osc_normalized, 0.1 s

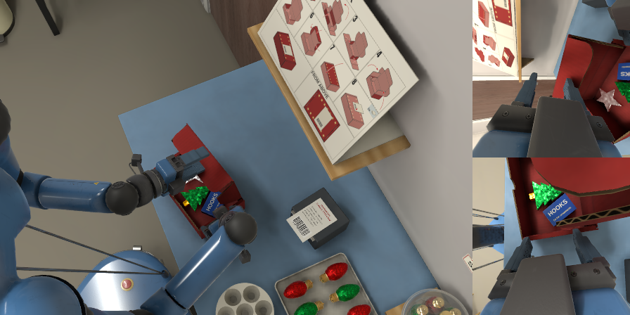R 435 -3 78, -6 47 -88, 99 14 0, 84. L 450 106 243, 94 13 -31, -31 -4 -95, 55. Base. Camera 290 -461 1479, 18 39 -90, 88 -48 -3

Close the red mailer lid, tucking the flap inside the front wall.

[0.000, 0.000, 0.000, 0.000, 0.000, 0.000, -0.79, -0.018, -0.004, -0.040, -0.025, 0.172, -0.001, -0.18, 0.000, 0.000, 0.000]
